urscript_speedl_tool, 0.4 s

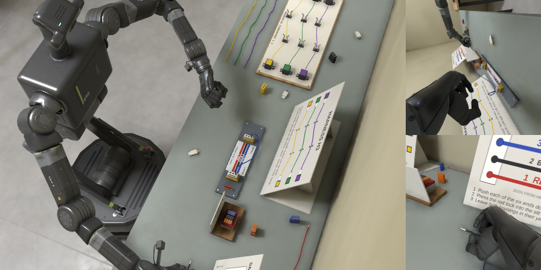R -114 1725 400, 16 90 41, 93 0 -36, 9, tips 17 30 106, 18 64 108, 6 44 74, -10 41 66, -21 39 60. L 24 1574 996, 80 49 -34, 39 0 92, 9, tips 17 -30 107, 18 -64 108, 7 -44 74, -10 -40 66, -22 -39 60. Base. Camera 1724, -3 88 48, 100 4 0

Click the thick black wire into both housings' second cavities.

speedl(in_tool([-0.003, 0.000, 0.007, 0.00, 0.00, 0.00]), a=5) # right
rq_move(235) # right
set_thumb([0.000, 0.006, 0.000]) # right
set_index([0.002, -0.007, 0.000]) # right
set_middle([0.000, 0.000, 0.000]) # right
set_ring([0.000, 0.000, 0.000]) # right
set_little([0.000, 0.000, 0.000]) # right
speedl(in_tool([0.000, 0.001, -0.001, 0.00, 0.00, 0.00]), a=5) # left
rq_move(231) # left
set_thumb([0.000, 0.000, 0.000]) # left
set_index([0.000, 0.000, 0.000]) # left
set_middle([0.000, 0.000, 0.000]) # left
set_ring([0.000, 0.000, 0.000]) # left
set_little([0.000, 0.000, 0.000]) # left
set_base([0.000, 0.000, 0.000])
